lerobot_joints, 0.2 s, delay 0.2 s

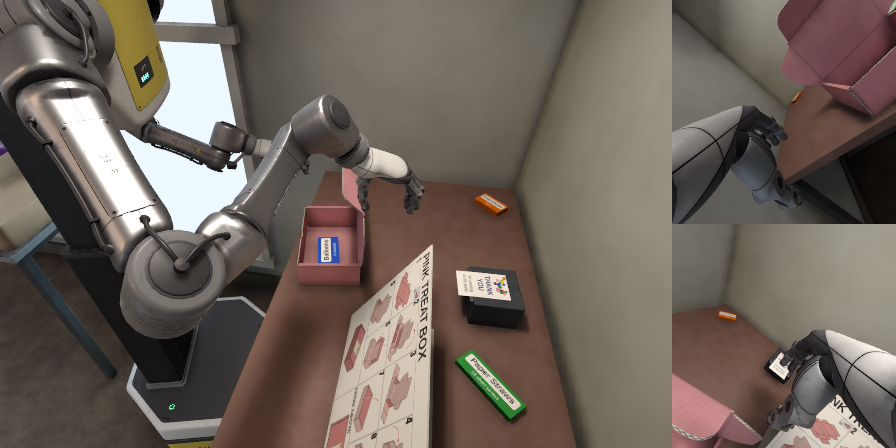R joints 32 53 -51 127 20 -77 76, 584 -202 1075, 7 11 -99, 100 -5 7, 69, tips 12 8 134, 24 94 136, 7 93 135, -11 94 131. L joints -34 16 -26 111 -55 -25 52, 370 236 873, 42 15 -90, -91 13 -40, 77, tips 11 -4 134, 25 -98 136, 7 -98 135, -11 -98 132. Torso joints 916. Base. Camera 440 -817 1551, 5 76 -65, 100 -8 -1
{"right_j1.pos": 31.7, "right_j2.pos": 53.0, "right_j3.pos": -51.5, "right_j4.pos": 127.2, "right_j5.pos": 19.9, "right_j6.pos": -77.5, "right_j7.pos": 76.2, "right_grip.pos": 66, "right_thumb_x.pos": 11.6, "right_thumb_y.pos": 8.2, "right_thumb_z.pos": 134.0, "right_index_x.pos": 24.5, "right_index_y.pos": 93.6, "right_index_z.pos": 135.6, "right_middle_x.pos": 6.8, "right_middle_y.pos": 93.0, "right_middle_z.pos": 135.4, "right_ring_x.pos": -11.5, "right_ring_y.pos": 93.7, "right_ring_z.pos": 131.5, "left_j1.pos": -33.7, "left_j2.pos": 15.8, "left_j3.pos": -26.1, "left_j4.pos": 111.1, "left_j5.pos": -54.8, "left_j6.pos": -24.8, "left_j7.pos": 52.4, "left_grip.pos": 74, "left_thumb_x.pos": 11.0, "left_thumb_y.pos": -4.4, "left_thumb_z.pos": 134.3, "left_index_x.pos": 24.8, "left_index_y.pos": -97.9, "left_index_z.pos": 135.7, "left_middle_x.pos": 6.5, "left_middle_y.pos": -97.7, "left_middle_z.pos": 135.1, "left_ring_x.pos": -11.4, "left_ring_y.pos": -97.8, "left_ring_z.pos": 131.6, "t1.pos": 916.4, "forward.pos": 0.0, "left.pos": 0.0, "turn_left.pos": 0.0}

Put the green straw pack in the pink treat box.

{"right_j1.pos": 31.4, "right_j2.pos": 53.2, "right_j3.pos": -51.3, "right_j4.pos": 127.8, "right_j5.pos": 19.8, "right_j6.pos": -77.6, "right_j7.pos": 76.4, "right_grip.pos": 66, "right_thumb_x.pos": 11.9, "right_thumb_y.pos": 7.6, "right_thumb_z.pos": 134.0, "right_index_x.pos": 24.9, "right_index_y.pos": 94.1, "right_index_z.pos": 135.6, "right_middle_x.pos": 6.8, "right_middle_y.pos": 93.6, "right_middle_z.pos": 135.4, "right_ring_x.pos": -11.5, "right_ring_y.pos": 93.6, "right_ring_z.pos": 131.5, "left_j1.pos": -34.1, "left_j2.pos": 15.7, "left_j3.pos": -26.0, "left_j4.pos": 111.3, "left_j5.pos": -55.3, "left_j6.pos": -24.6, "left_j7.pos": 52.5, "left_grip.pos": 74, "left_thumb_x.pos": 10.8, "left_thumb_y.pos": -5.0, "left_thumb_z.pos": 134.0, "left_index_x.pos": 24.8, "left_index_y.pos": -97.2, "left_index_z.pos": 135.6, "left_middle_x.pos": 6.5, "left_middle_y.pos": -97.6, "left_middle_z.pos": 135.1, "left_ring_x.pos": -11.5, "left_ring_y.pos": -97.2, "left_ring_z.pos": 131.6, "t1.pos": 916.4, "forward.pos": 98.5, "left.pos": 48.1, "turn_left.pos": -0.3}
